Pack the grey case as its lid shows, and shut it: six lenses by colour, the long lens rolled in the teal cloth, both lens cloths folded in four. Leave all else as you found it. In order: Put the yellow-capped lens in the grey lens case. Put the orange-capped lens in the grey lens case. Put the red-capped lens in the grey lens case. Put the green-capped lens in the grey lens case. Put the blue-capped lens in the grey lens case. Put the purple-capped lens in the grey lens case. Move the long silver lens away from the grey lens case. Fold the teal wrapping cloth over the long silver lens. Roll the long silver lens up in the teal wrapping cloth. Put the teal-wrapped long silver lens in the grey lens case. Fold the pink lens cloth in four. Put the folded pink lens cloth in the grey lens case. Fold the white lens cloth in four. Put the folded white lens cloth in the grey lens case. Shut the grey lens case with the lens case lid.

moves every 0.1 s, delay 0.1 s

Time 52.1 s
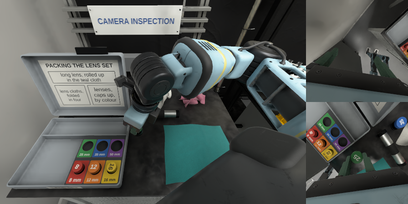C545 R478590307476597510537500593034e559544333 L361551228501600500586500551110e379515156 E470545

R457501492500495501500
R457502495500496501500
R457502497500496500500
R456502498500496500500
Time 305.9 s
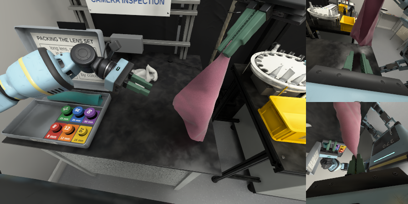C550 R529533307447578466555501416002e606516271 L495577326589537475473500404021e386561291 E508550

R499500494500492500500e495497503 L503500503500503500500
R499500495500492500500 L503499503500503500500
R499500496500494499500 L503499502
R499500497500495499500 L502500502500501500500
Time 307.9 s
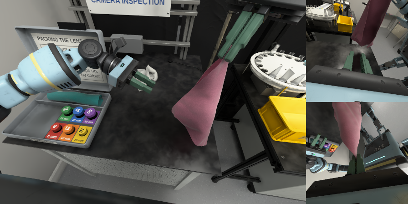C550 R528534303455579458568500426002e604515273 L497576327588537469467500406021e390562294 E508550

hold
hold
hold
hold
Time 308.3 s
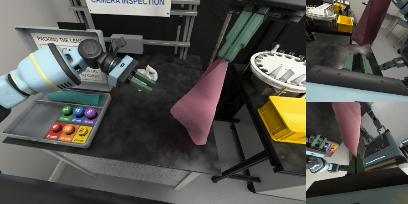C550 R528534303455579458568500426002e604515273 L497576327588537469467500406021e390562294 E508550

hold
hold
hold
hold
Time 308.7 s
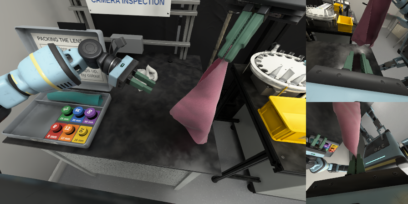C550 R528534303455579458568500426002e604515273 L497576327588537469467500406021e390562294 E508550

hold
hold
hold
hold
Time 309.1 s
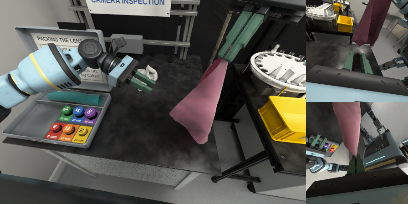C550 R528534303455579458568500426002e604515273 L497576327588537469467500406021e390562294 E508550

hold
hold
hold
hold
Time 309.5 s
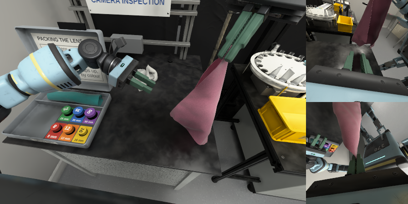C550 R528534303455579458568500426002e604515273 L497576327588537469467500406021e390562294 E508550

hold
hold
hold
hold
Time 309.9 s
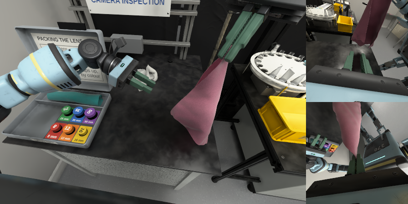C550 R528534303455579458568500426002e604515273 L497576327588537469467500406021e390562294 E508550

hold
hold
hold
hold
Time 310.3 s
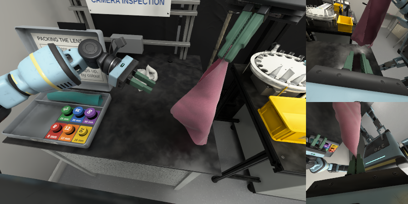C550 R528534303455579458568500426002e604515273 L497576327588537469467500406021e390562294 E508550

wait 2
R500500500500499500500 L499500499500501500500
R500500499500498500500 L499500497
R500500498500496500500 L498500495500502500500
R500500497500494500500 L497500492500502500500
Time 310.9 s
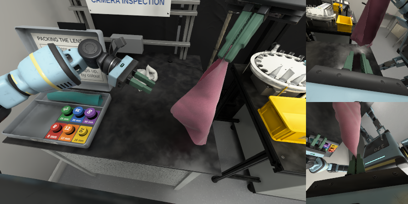C550 R528534303456579457569500428002e603515273 L496576326587537468466500406021e390562294 E508550

R499500496500492500500 L496500489500503500500
R499500495500491500500 L495500488500503500500
R500500496500490500500 L494500488499504499500
R501500496499490500500 L494500487499504499500
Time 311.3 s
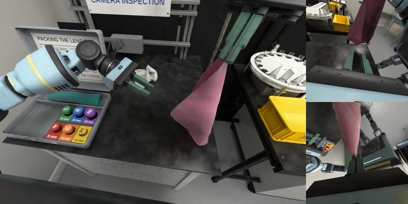C550 R528534301461579452577500437002e600516275 L495576322586537465462500408021e387563292 E508550

R500500496499491500500 L495501487500504500500
R500500495500491500500 L496500488500503500503
R500500495500490500500 L495500488499503500500e494498497
R500500496500490500500e493498503 L495500487499504499500e494498497
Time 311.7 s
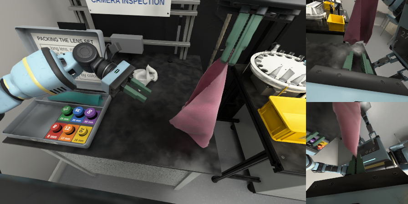C550 R528534299468578447585500448002e597516277 L492576316584536460457500410024e385563291 E508550

R500500496500491500500 L495500487500504499500
R501500496500491500500 L495500488500504500500
R501501496499491500500 L495500488500503500500
R500500497499492500500 L495500489500503499500
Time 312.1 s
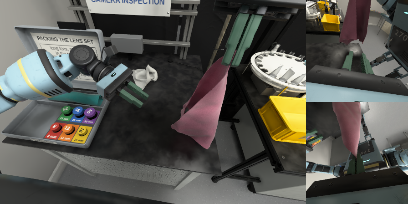C550 R528534297476578443592500460002e595516279 L490576311582536455452500412024e383562289 E508550

R500500497500493501500 L496500491500503499500
R500500497500494500500e497494499 L497500492500503500500
R500500498500495500500 L498500493
R500499498500496500500e497494499 L498500495499501500500
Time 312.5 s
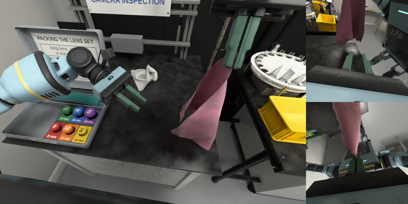C550 R528534296481578440595500470002e593514279 L489576307580535452449500414024e382563288 E508550

R500500499500497500500e499495498 L498501497499501500500
Re499495498 L499500498500501500500
R500500500
hold
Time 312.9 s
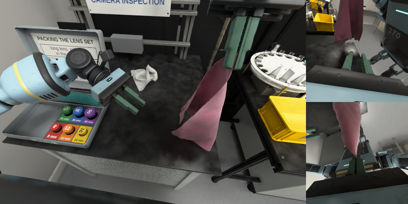C550 R529534296483578440596500473002e592512279 L488576306580535451448500415024e382563288 E508550

hold
hold
hold
hold
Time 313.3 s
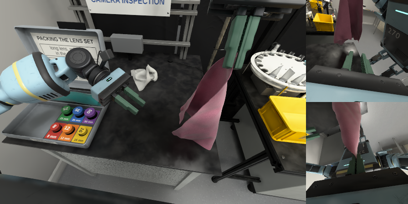C550 R528533296483578440596500473002e592512279 L488576306580535451448500415024e382563288 E508550

hold
hold
hold
L501500498500499500500
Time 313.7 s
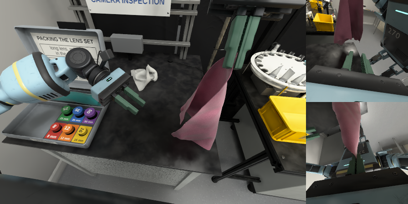C550 R528533296483578440596500473002e592512279 L488576306580535451448500415024e382563288 E508550

L503500495500497501500
L506500492501494502500
L509499489502492503500
L510499487502490503500
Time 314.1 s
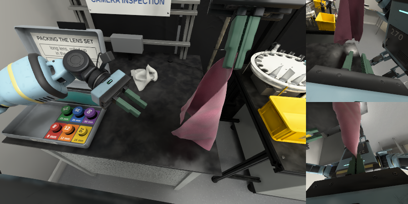C550 R528533296483578440596500473002e592512278 L491576302582537458454499411024e379562286 E508550

L510500486501490503500
L510500486501490503500e493488496
L511500487501490503500
L511499488502490503500
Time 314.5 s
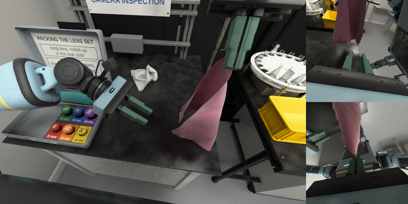C550 R528534296483578440596500473002e592513279 L495576297586542471469499405024e376558284 E508550

L511501489502491503500
L512502490501493502500
L515505491500496501500
L515506493
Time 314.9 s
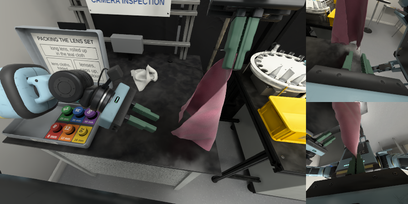C550 R529534296483578440596500473002e592513279 L501577292587545481479500402024e377554286 E508550

L514507496
L510505498
L506503499
hold
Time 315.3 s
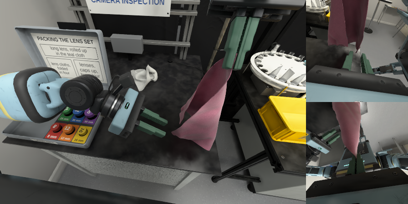C550 R528534296483578440596500473002e592513279 L506579291587545481479500402024e381555289 E508550

hold
hold
L502502499
L504503498500500500505
L507504497e508496506
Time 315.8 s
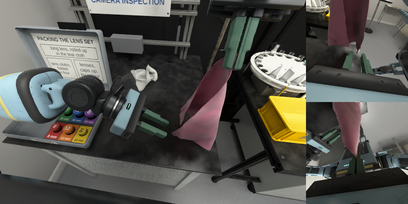C550 R528534296483578440596500473002e592513279 L506580291587545481479500402024e382556290 E508550

L510506497e508497507
L512507497
L513507497
L511506498500500501500
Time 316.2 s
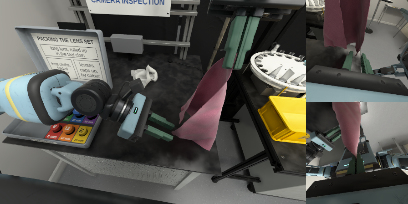C550 R528534296483578440596500473002e592513279 L511583289587545481479500402029e386555293 E508550

L510505498
L507504499
L504502499
hold
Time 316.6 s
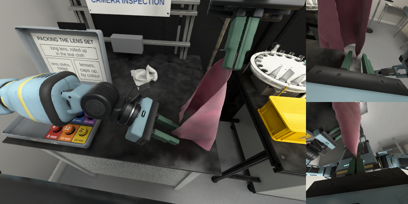C550 R528534296483578440596500473002e592513279 L515584289587546481478500402029e389556295 E508550

hold
L500500500
hold
L500500500500500500471
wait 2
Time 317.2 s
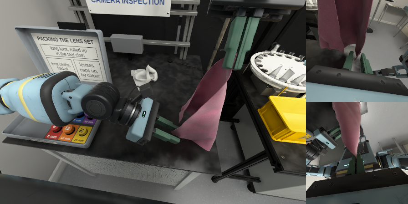C550 R528534296483578440596500473002e592513279 L515584289587546481479500402009e390556295 E508550

hold
hold
hold
hold
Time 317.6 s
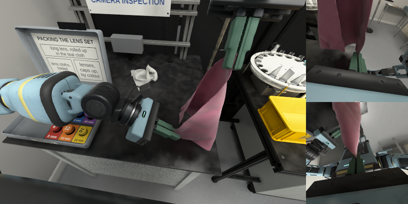C550 R529534296483578440596500473002e592513279 L515584288587546481478500402002e390556295 E508550

hold
hold
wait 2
R501501499499502501500 L500500500500500501500
R502501498499504501500 L499499500500500502500
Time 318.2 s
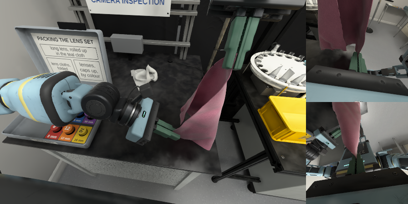C550 R528534296483578440596500473002e593513278 L515584289587546481479500402002e390555295 E508550

R505502498498509501500 L497497501500499505500
R507503497497513501500 L496496501500499507500
R508504496496515502500 L495495501500499509500
R508504496496515502500 L495495500499500509500
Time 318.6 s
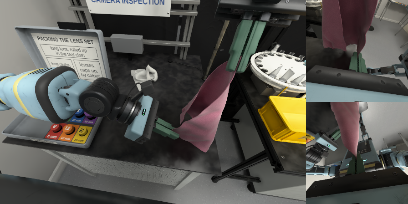C550 R531535295472575440591500458002e601515275 L513583289583553482480498402002e390550296 E508550

R508504496496515502500 L495493500499500509500
R508504496496516503500 L495492501499500509500
R509505496496516503500 L494492501499500511500
R509505496496516503500e525506479 L493492501499500512500
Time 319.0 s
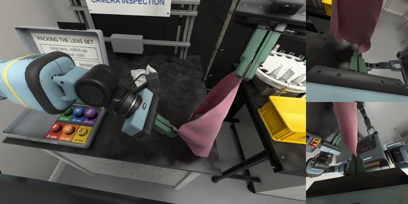C550 R534537293456570444579500438002e611519268 L511580289575564481480494402002e393544298 E508550

R509505495497516504500 L493490500500500511500e508477503
R510505495497515504500 L494489500500500511500
R510505495497515504500 L494489501499501512500
R510506496496515504500 L494490501499501512500
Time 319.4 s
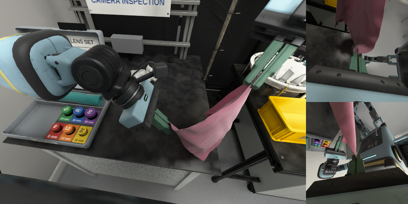C550 R539540291441565453563501422002e622522259 L508576290563575481482490402002e397535300 E508550

R510506495497516504500 L495488501499501512500
R509506495498516504500 L496487500499500513500
R509506495498516504500 L496487500500500513500
R510506495498515505500 L496488500500501513500
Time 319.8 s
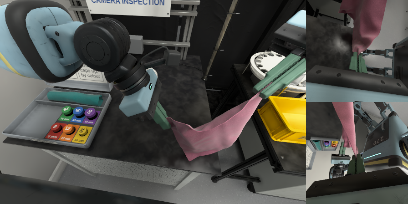C550 R543542289427559466542500409002e631527247 L506571290548585479483485402002e403527301 E508550

R510506495498515505500 L497487500499501513500e520478501
R510506495498516505500 L498486500499501513500
R510506494499515505500 L498485500499501513500
R510506494500515506500 L499483499500501513500
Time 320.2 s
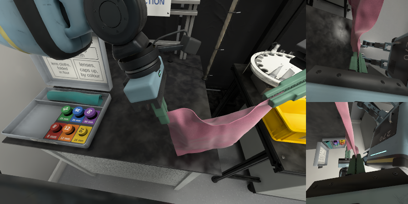C550 R547544287417553483520500402002e637532233 L504564290530593478485481403002e412517301 E508550

R510507494499515506500 L500482499500502514500
R510507494499515506500 L500481499499502514500
R509507494500513506500 L500483499499502512500
R507505495500511505500 L500485499500502510500
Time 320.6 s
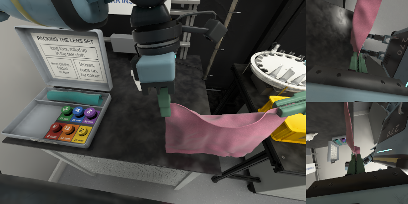C550 R552547284411545502498500400002e641538217 L504556289510597476487477403002e422510301 E508550

R505503496500508503500 L500489499500501507500e514488496
R503502498500505502500 L501494500500500504500e508492497
R502502499 L500498500500500502500e504497499
Le502499500
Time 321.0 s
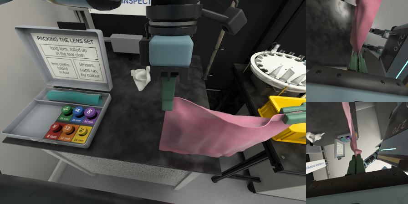C550 R554549283409541511488500401002e642540211 L504553289501597476488476404002e427506300 E508550

hold
R499499500500501500500
hold
R500500500
